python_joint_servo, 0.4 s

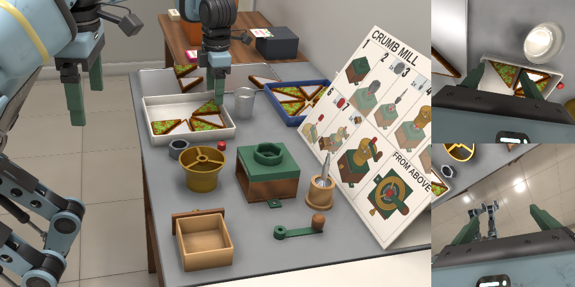R joints 155 67 -81 121 -57 115 -118, 354 -319 235, 0 0 -100, 0 -100 0, 110. L joints 136 21 -101 85 104 -85 77, 560 88 55, 0 0 -100, 26 -97 0, 76. Torso joints 327. Base. Camera 552 -973 580, 1 84 -54, 100 1 4
right.servo_j([2.703, 1.175, -1.413, 2.111, -0.990, 2.011, -2.053])
right.gripper.move(0.110)
left.servo_j([2.382, 0.369, -1.769, 1.482, 1.808, -1.487, 1.344])
left.gripper.move(0.076)
torso.move(0.327)
base.move(0.000, 0.000, 0.000)

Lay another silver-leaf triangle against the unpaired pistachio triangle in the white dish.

right.servo_j([2.702, 1.176, -1.413, 2.113, -0.990, 2.010, -2.052])
left.servo_j([2.430, 0.535, -1.787, 1.702, 1.811, -1.477, 1.383])
left.gripper.move(0.085)
